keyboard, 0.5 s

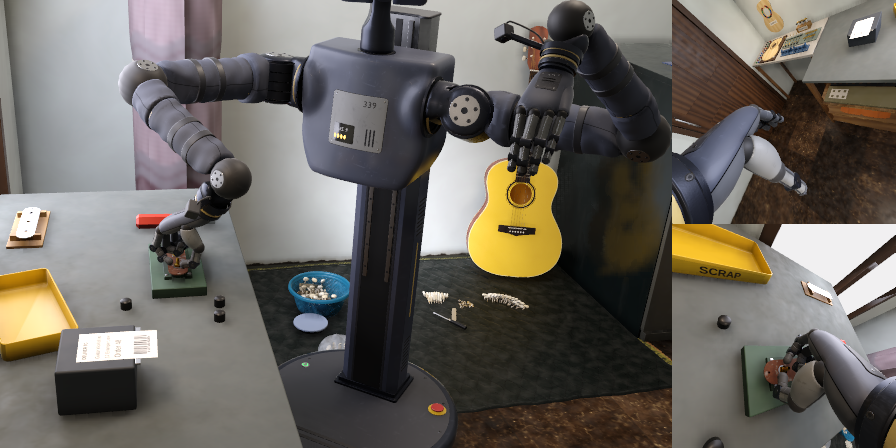R -258 705 1367, 0 100 0, -93 0 36, 6, tips 17 32 106, 18 62 108, 6 43 74, -10 40 66, -22 39 60. L 325 394 1217, 0 100 0, 45 0 89, 96, tips 15 12 123, 21 -106 124, 4 -106 125, -13 -107 122, -28 -104 102. Camera 740, 2 40 92, 100 -6 0

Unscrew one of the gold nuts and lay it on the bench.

R> d1 e12
